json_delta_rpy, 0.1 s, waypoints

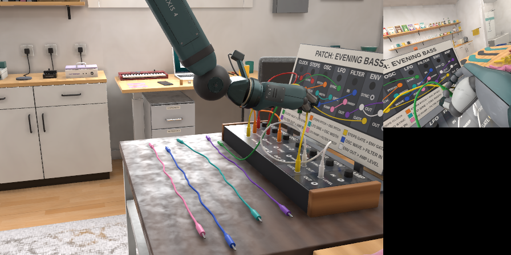R 721 -323 989, 87 15 -47, 23 -97 11, 0, tips 17 36 106, 19 55 108, 7 45 63. Camera -10 -821 1188, 61 75 -28, 77 -63 -1

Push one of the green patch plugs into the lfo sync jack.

{"arm": {"position": {"x": 19.0, "y": 23.3, "z": 0.0}, "rotation": {"roll": 6.4, "pitch": -7.1, "yaw": -0.4}, "grip": 0.01, "thumb": {"thumb_x": 0.6, "thumb_y": 3.9, "thumb_z": -1.5}, "index": {"index_x": 0.6, "index_y": -5.1, "index_z": -3.2}, "middle": {"middle_x": 0.0, "middle_y": 0.0, "middle_z": -0.1}}}
